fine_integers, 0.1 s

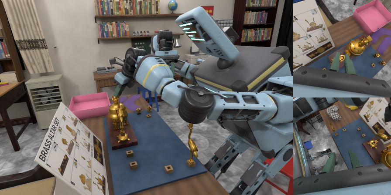R 360 -131 342, 16 55 -82, 96 -28 0, 40. L 611 -144 278, 40 -41 -82, -71 -70 0, 15. Base. Camera 695 637 533, -26 -90 -34, -95 29 -5
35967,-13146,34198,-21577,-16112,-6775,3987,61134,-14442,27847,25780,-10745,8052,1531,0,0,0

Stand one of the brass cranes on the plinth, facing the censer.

35957,-13131,34202,-21579,-16113,-6775,3987,61040,-14408,27744,25714,-10682,8050,41,-17,-3,-1
